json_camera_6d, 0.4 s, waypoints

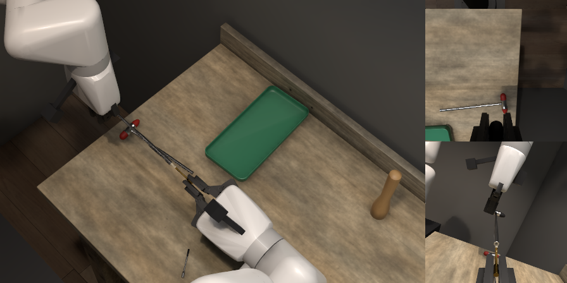R -27 84 1267, -70 -62 36, 66 -75 0, 5. L -211 -62 1329, 0 52 86, -70 -61 37, 15. Camera 2136, 0 -52 -85
{"right": {"position": [-0.027, 0.084, 1.267], "rotation": [-0.265, -0.236, -0.935, 0.664, -0.748, 0.001], "gripper": 0.005}, "left": {"position": [-0.211, -0.062, 1.329], "rotation": [-0.710, 0.603, -0.365, -0.705, -0.606, 0.368], "gripper": 0.015}}

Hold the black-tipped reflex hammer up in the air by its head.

{"right": {"position": [-0.048, 0.066, 1.278], "rotation": [-0.264, -0.236, -0.935, 0.661, -0.750, 0.002], "gripper": 0.000}, "left": {"position": [-0.212, -0.062, 1.329], "rotation": [-0.710, 0.602, -0.364, -0.704, -0.607, 0.369], "gripper": 0.000}}
